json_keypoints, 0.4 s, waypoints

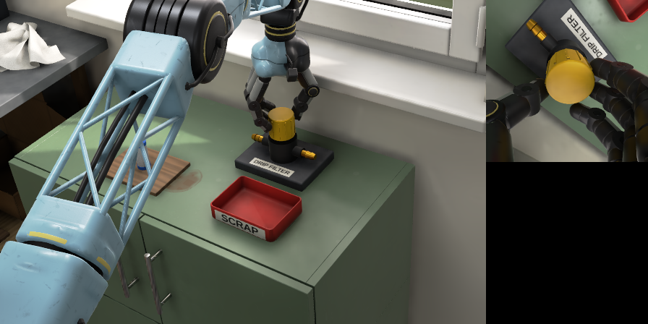R 931 262 922, -5 4 -100, -70 71 6, 44, tips 0 -32 176, 30 34 179, 0 35 179, -30 15 174. Camera -159 -536 1815, 61 51 -60, 58 -81 -9
{"arm": {"points": [936.1, 257.1, 1041.5, 952.9, 239.5, 919.8, 908.1, 284.6, 923.7], "thumb": [0.0, -31.9, 175.5], "index": [30.3, 33.8, 179.2], "middle": [0.0, 35.1, 178.7], "ring": [-30.3, 15.1, 174.2]}}

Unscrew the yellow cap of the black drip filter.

{"arm": {"points": [935.2, 254.2, 1041.2, 956.1, 228.3, 919.0, 906.7, 292.1, 923.8], "thumb": [0.0, -40.9, 175.5], "index": [30.3, 41.9, 178.0], "middle": [0.0, 42.7, 177.7], "ring": [-30.3, 37.0, 177.3]}}
